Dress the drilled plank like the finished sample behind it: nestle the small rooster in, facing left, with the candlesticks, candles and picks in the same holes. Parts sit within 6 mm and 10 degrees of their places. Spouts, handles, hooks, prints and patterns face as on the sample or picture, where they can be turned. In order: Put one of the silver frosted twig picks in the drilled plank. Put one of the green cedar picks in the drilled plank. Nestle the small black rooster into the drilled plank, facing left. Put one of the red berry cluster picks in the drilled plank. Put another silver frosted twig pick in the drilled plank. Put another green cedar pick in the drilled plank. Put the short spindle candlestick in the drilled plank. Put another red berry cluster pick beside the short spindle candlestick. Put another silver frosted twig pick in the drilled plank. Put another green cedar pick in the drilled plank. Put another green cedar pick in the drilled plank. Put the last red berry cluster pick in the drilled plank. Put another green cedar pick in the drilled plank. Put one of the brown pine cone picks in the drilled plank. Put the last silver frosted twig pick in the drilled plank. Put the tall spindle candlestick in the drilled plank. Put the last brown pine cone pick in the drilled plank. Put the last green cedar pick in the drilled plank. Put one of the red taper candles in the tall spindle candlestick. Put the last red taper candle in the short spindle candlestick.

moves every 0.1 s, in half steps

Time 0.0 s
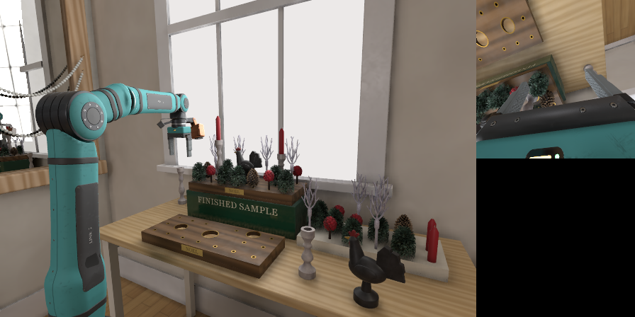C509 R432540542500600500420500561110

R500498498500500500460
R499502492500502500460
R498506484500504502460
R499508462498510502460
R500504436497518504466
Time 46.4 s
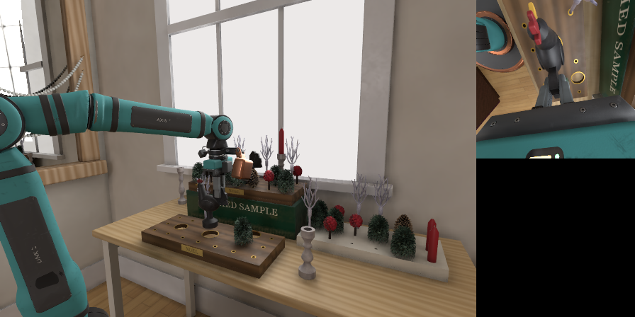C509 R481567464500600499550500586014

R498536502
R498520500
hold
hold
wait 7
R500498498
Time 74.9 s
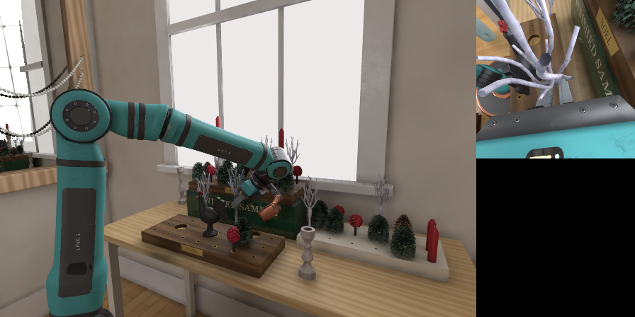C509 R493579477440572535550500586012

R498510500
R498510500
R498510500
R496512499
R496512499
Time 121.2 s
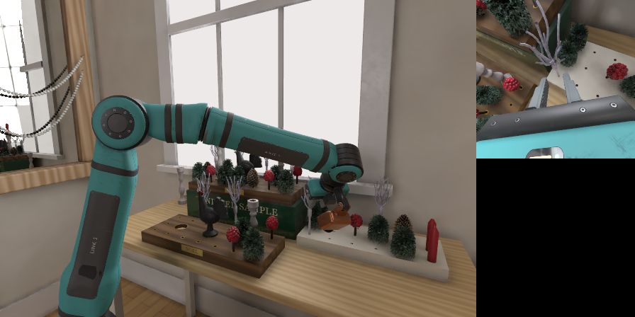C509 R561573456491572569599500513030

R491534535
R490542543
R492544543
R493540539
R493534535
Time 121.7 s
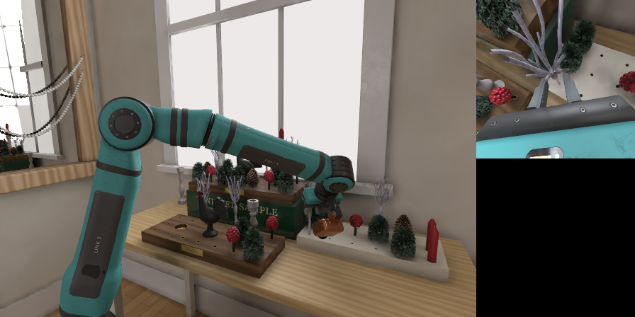C509 R560583466491572569599500513030

R493526525
R495516520
R494508511
hold
hold
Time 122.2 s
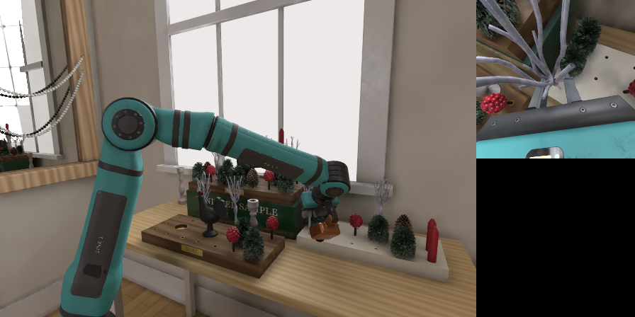C509 R559586469491572569599500513030

hold
R498498500500500500479
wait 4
R498496500500500498496
hold
hold
R498488500500500500500
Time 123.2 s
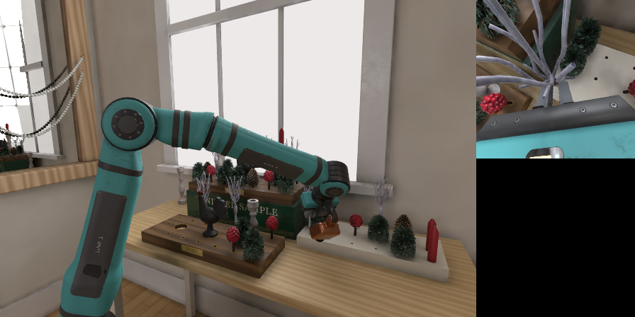C509 R559586469491572569599500513012

R498478500
R498464500
R498454500
R496444497
R492436497
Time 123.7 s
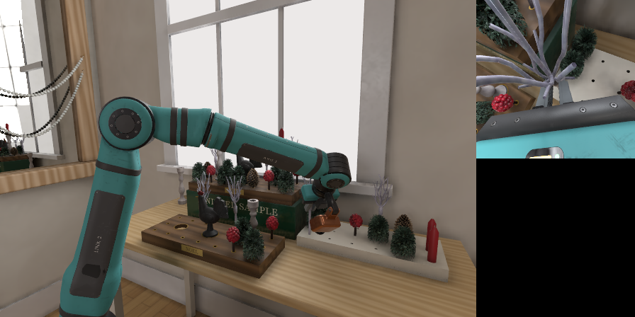C509 R559579469491572569599500513012

R477426489
R458420478
R432422465
R411428454
R398442448
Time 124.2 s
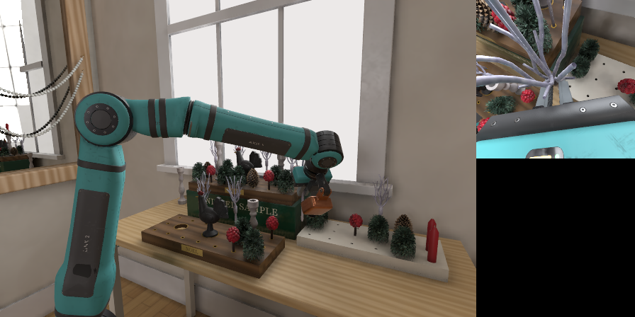C509 R550563464491572569599500513012

R392456444
R390474443
R388490443
R394512446
R406532451
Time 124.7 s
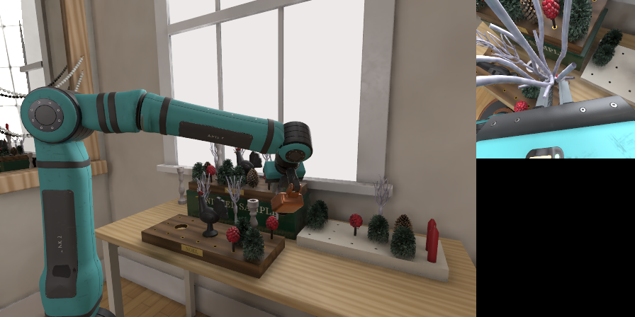C509 R526558451491572569599499513012

R430554465
R455568476
R477570487
R489560494
R494544497
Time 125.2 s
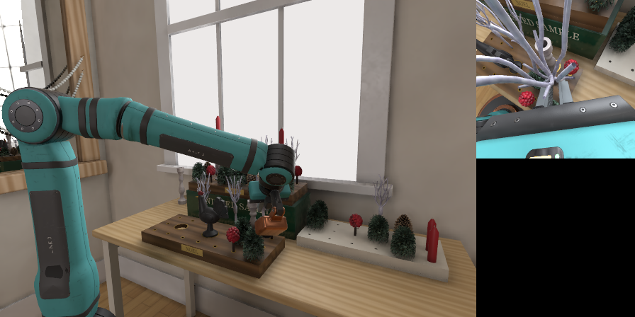C509 R516572446491572569599500514012

R496532499
R498518500
R498506500
hold
hold
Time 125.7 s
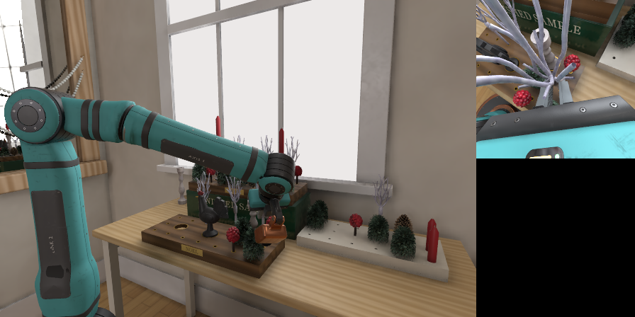C509 R516577446491572569599500513012

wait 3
R498500500
hold
R498504500
R498504500
R498506500
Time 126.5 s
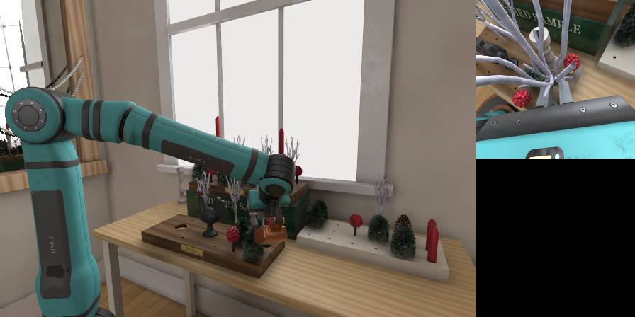C509 R516578446491572569599500513012

R498508500
R496510499
R496512499
R498510500
R498510500
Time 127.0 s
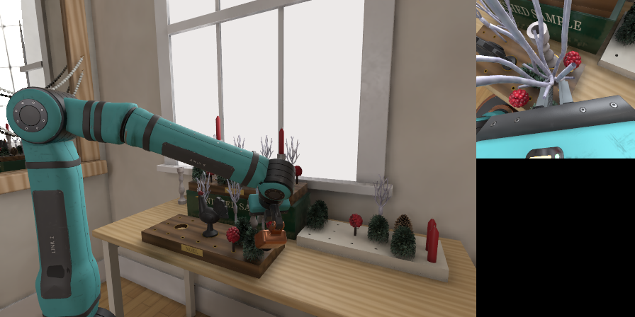C509 R516581446491572569599500513012

R498510500
R496512499
R498512500
R498512500
R498510500
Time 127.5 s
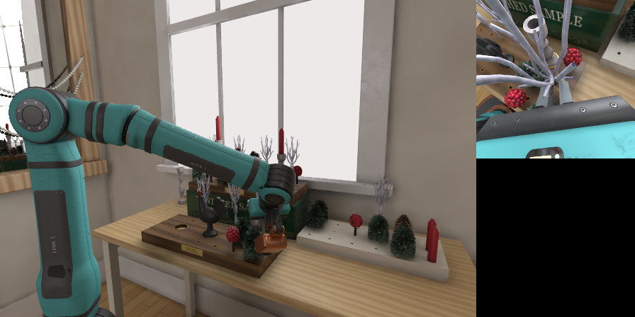C509 R516584446491572569599500514012

R500510502498500500500
R499508504
R499506504
hold
R500500502500500500500
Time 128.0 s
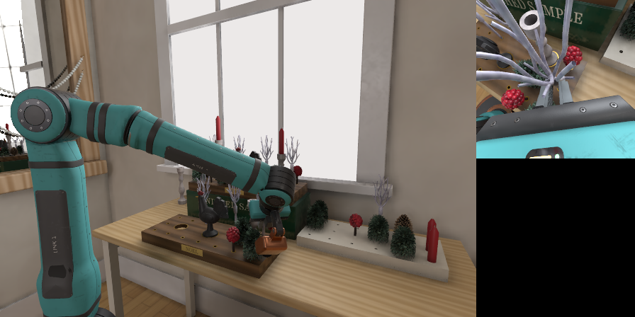C509 R517585446490573568599501514012

hold
hold
R498498500
hold
hold
hold
R498498500500500500500
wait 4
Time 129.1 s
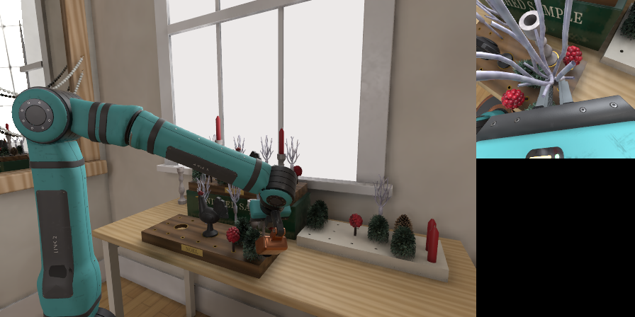C509 R517585446489573568599502514012

R498498500500500498518
hold
hold
R496496499500500500500
hold
hold
R498498500
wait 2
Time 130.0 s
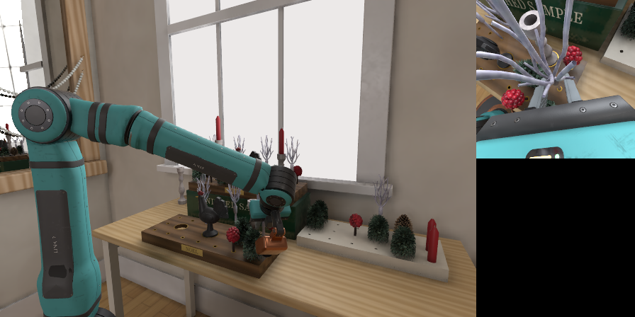C509 R517585446490573568599501514030

hold
R499490494500500498500
R500482486
R502466470501502496500
R503454458
R504444450
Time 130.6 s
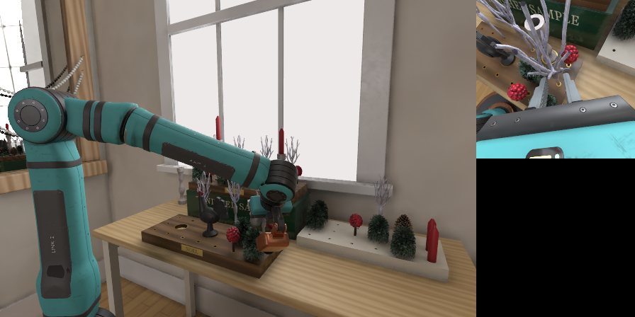C509 R517580441491573568599500513030

R505440448
R504432456
R502422466
R501404480
R499390492
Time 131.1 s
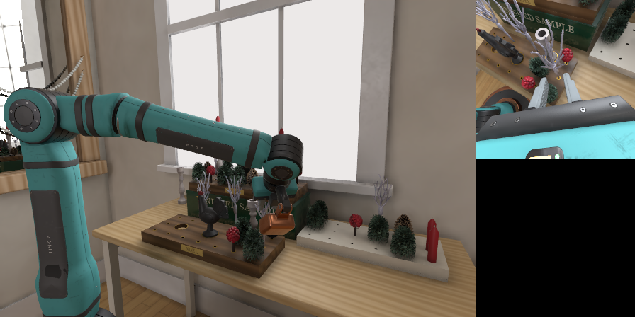C509 R519563433492573568599500513030

R500384500
R505390509
R519412523498498500500
R537434539496498499500
R559462560492500499500
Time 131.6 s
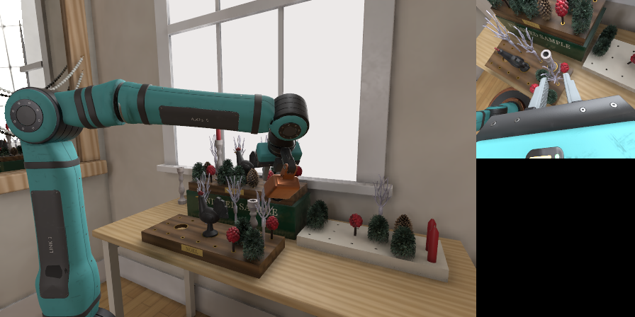C509 R523543437491574566599500513030

R575484576490500499500
R584506586490500499500
R585520588490500499500
R584530586490500499500
R582538583490500497500
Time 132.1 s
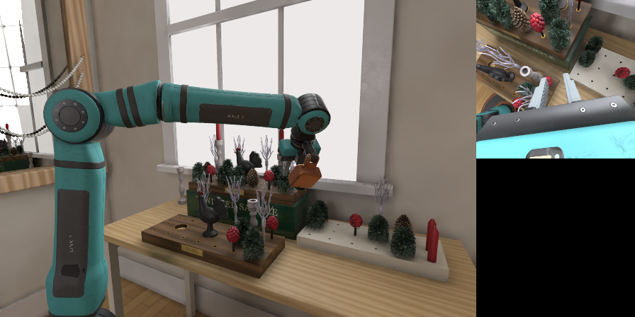C509 R542546456491580560599500514030

R580546581490500497500
R578552579490502497500
R575558576490502499500
R573566574490502499500
R568574569490500499500
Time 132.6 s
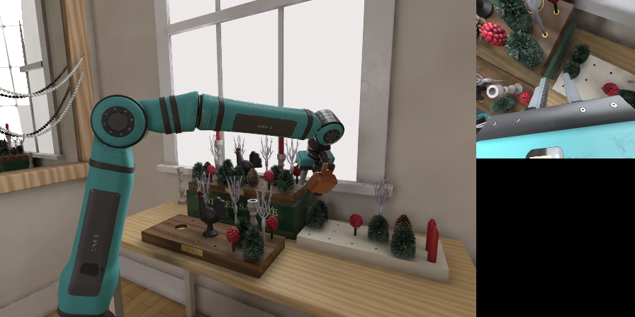C509 R560559473493585553599500513030

R560580562492500497500
R546580550494500497500
R534574535
R518556518
R507538509
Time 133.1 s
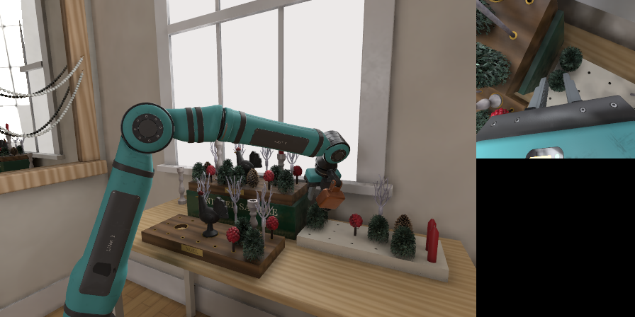C509 R569576482493586550599500514030

R502518502
hold
R498500500498500500500
hold
hold
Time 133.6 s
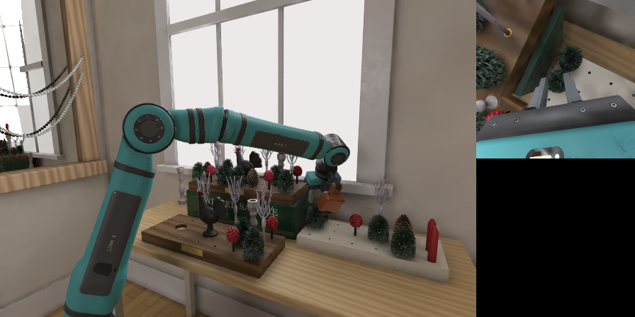C509 R569578483493587549599500513030

hold
hold
R498496500500500500535
hold
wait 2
R496502499
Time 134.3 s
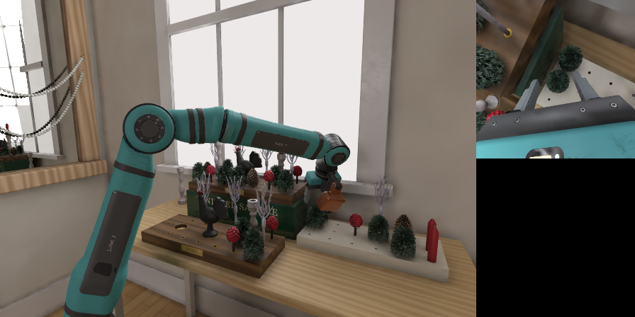C509 R569578483493587549599500513065

R496512499
R496530499
R498550500
R498560500
R498562498
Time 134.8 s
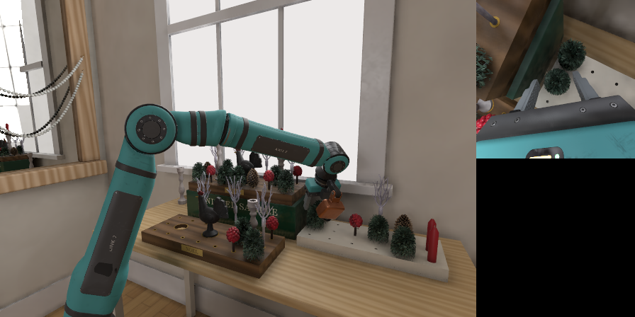C509 R569586483493587549599500514065

R498550498
R496538497
R498524500
hold
hold
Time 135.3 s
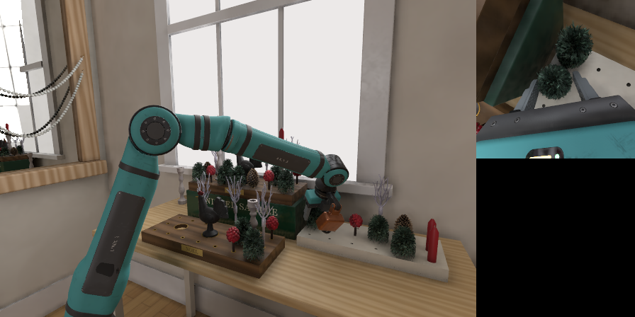C509 R569594482493587549599500513065

hold
hold
R496496499500500500487
hold
hold
hold
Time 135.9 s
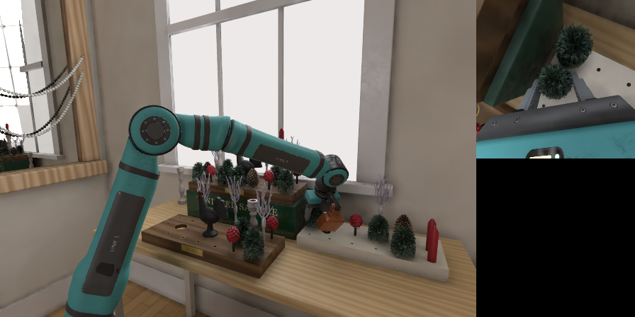C509 R569594482494587549599500513057

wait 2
R498486500
R498474500
R498460500
R496450499
R498436500
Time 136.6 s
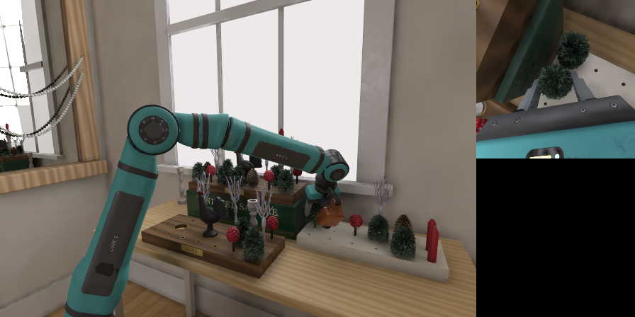C509 R569589483493587549599500513057

R496422499
R496402499
R490382499
R480368495
R467366492502502498500
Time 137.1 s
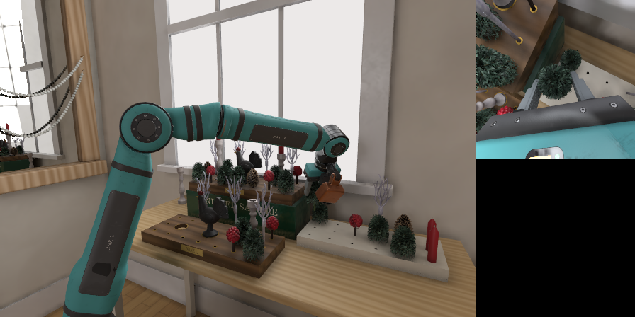C509 R568567482493587549599500513057

R449370487502504500500
R433380485502504500500
R418390481500506500500
R406402480500506500500
R394416476500508500500
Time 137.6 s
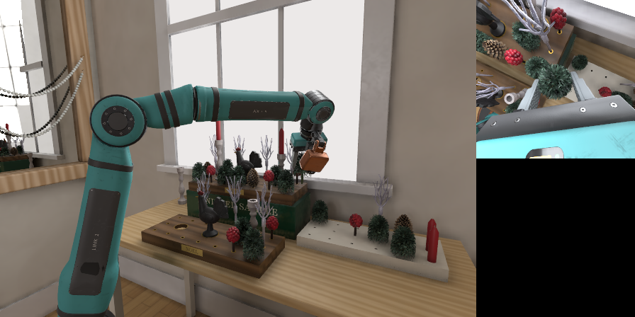C509 R553542479496587550600500509057

R387428473500508500500
R379440470500508500500
R373452469500508500500
R369464469500508500500
R367476470500508500500
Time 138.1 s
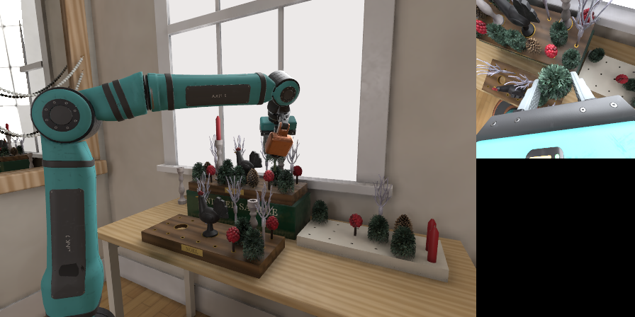C509 R527529472499586550600499503057

R367488470500508500500
R367500468500508500500
R367512468498510502500
R369524467498510502500
R373536469498508502500
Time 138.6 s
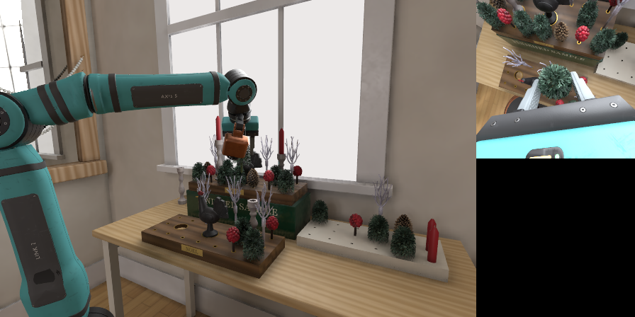C509 R498530465503587550600500495057

R377548470500508500500
R385562471500508500500
R393576472500508500500
R404590475500506500500
R418602479500504500500
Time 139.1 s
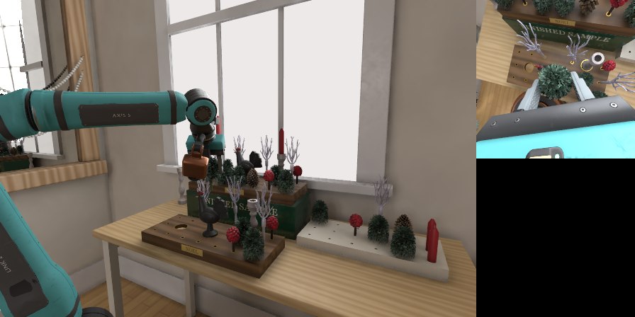C509 R473545459506586550599500489057

R434614483500504500500
R451622488
R469624492
R483620494
R493600495
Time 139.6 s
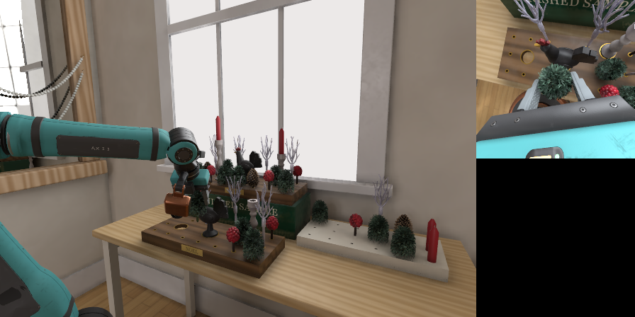C509 R463572457507586550599500487057

R496578497
R500554498
R500538498
R500522498
hold
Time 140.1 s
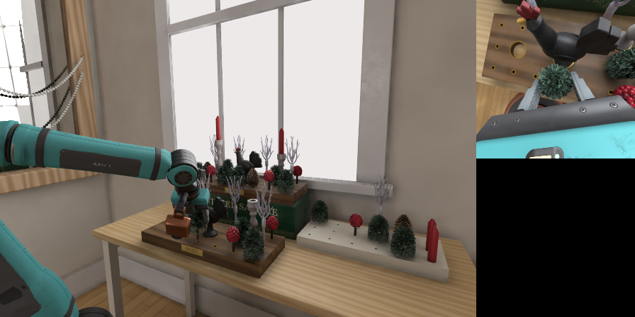C509 R463585457507586550599500487057

hold
hold
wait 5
R502500498
hold
hold
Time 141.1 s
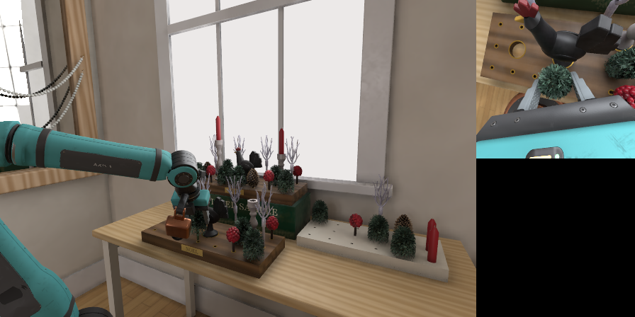C509 R463585457507586550599500487057

hold
R500498500
hold
R502500500
R502502498
R500506498
R500508498
R498510498
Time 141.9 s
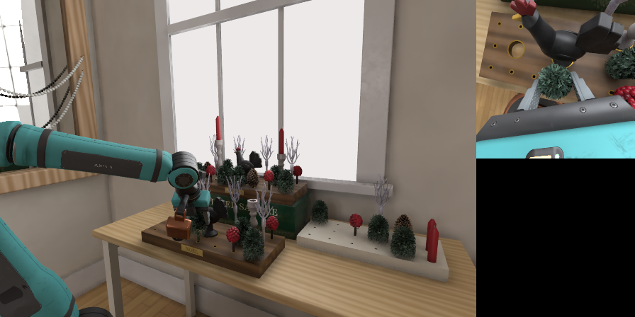C509 R463586457507586550599500487057

R500512500
R500512500
R500512500
R500512498
R500512498
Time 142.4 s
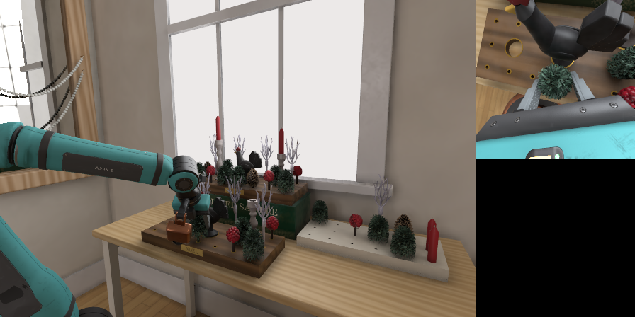C509 R463589457507586550599500487057

R500512498
R500512498
R500512498
R500512498
R500512500
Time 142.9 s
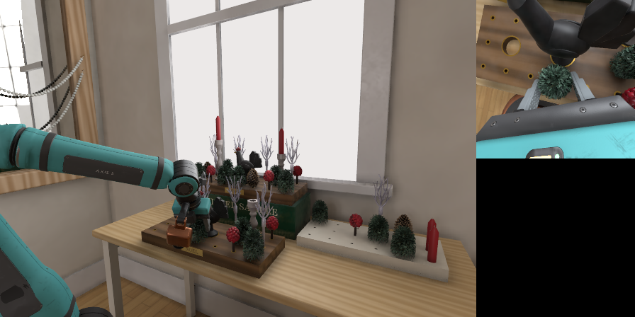C509 R463592457506586550599500487057

R500508500
hold
hold
hold
R500498498500500500510
R500498498500500500508
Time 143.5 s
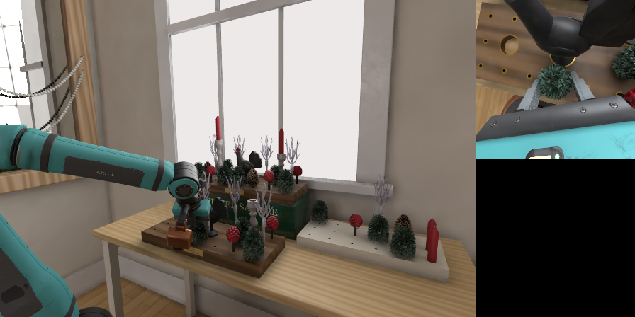C509 R463593457507586550599500487060

hold
hold
hold
hold
hold
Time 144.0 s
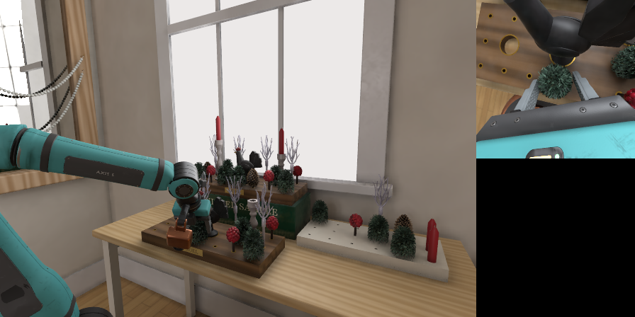C509 R463593457507586550599500487065

R498488500
R498474500
R500448498
R502426498
R512402498
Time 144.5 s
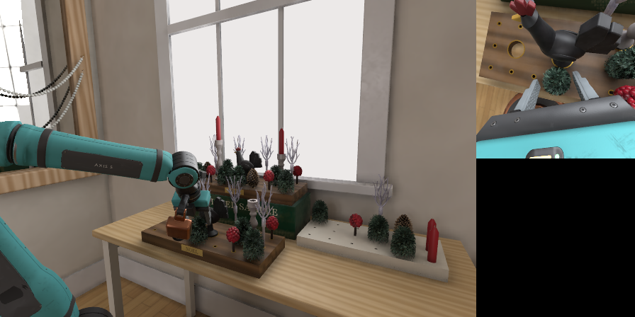C509 R463584456507587550599500487065

R522386499
R543378498
R559380498
R579390498
R593400502
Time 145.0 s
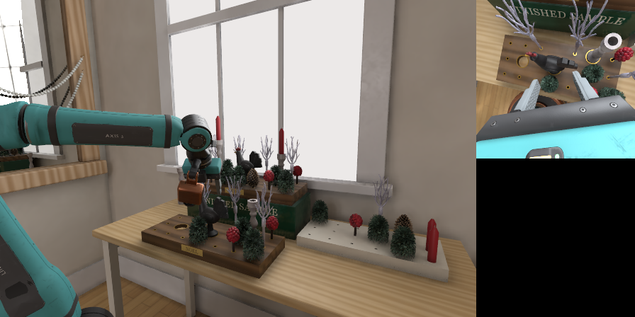C509 R475558456507587550599500487065

R606414504
R616426507
R624440510
R627450515
R628460521500500500500
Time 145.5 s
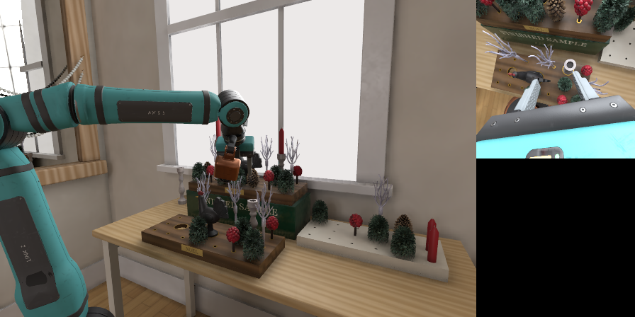C509 R501544459506587549599500488065

R630468525498498500500
R629476531496494499500
R627484535494490499500
R624494540492484499500
R621500546490478501500
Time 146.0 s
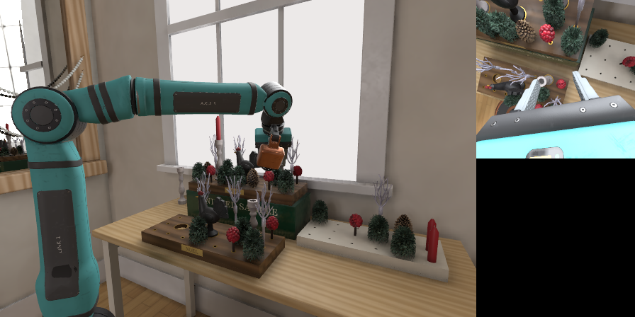C509 R529540466502589546600500495065

R619510550488474500500
R614516553486472500500
R610524557484470498500
R605530560484468496500
R601540562482466496500
